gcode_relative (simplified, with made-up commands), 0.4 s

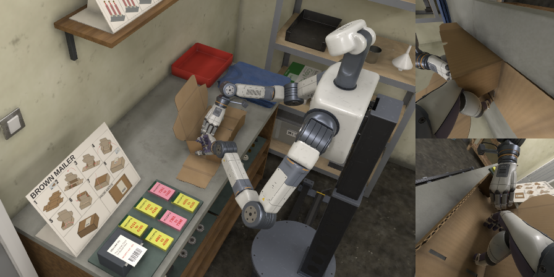R 550 -26 17, 18 4 -98, -11 99 2, 71, tips 13 4 124, 20 88 125, 4 91 125, -13 93 121, -27 91 108. L 542 131 29, 79 22 -57, -12 97 21, 4, tips 16 -40 122, 21 -58 124, 4 -60 124, -12 -58 121, -28 -60 109. Base. Camera -47 1266 1346, 31 -65 -69, -88 -48 5

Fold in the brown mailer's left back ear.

T1 G91 G1 X0.0 Y0.0 Z0.0 A0.0 B0.0 C0.0 S73.3
T2 G91 G1 X-4.2 Y-0.1 Z0.5 A0.0 B0.0 C0.0 S10.5
T2 M100 (thumb) -1.0 9.4 2.9
T2 M100 (index) 0.0 -5.8 2.6
T2 M100 (middle) 0.0 4.4 0.4
T2 M100 (ring) 0.0 3.9 0.0
T2 M100 (little) 0.0 7.0 0.1
